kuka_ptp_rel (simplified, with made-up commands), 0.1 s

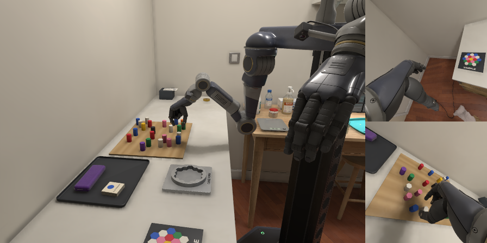R joints 107 16 -66 125 1 -97 25, 304 -468 112, 0 0 -100, 48 -88 0, 19, tips 15 23 125, 16 71 125, 6 44 74, -10 40 66, -21 39 59. L joints 44 88 -52 89 62 -98 33, 559 240 353, 0 0 -100, -100 0 0, 96, tips 15 12 123, 21 -106 124, 4 -106 125, -13 -107 122, -28 -104 102. Torso joints 602. Base. Camera 957 401 522, -58 -74 -34, -79 62 -1

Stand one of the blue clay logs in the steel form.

R: PTP_REL {A1 0.42, A2 -1.31, A3 -0.09, A4 -0.25, A5 -0.88, A6 0.87, A7 -0.93}
R: GRIP(19.0)
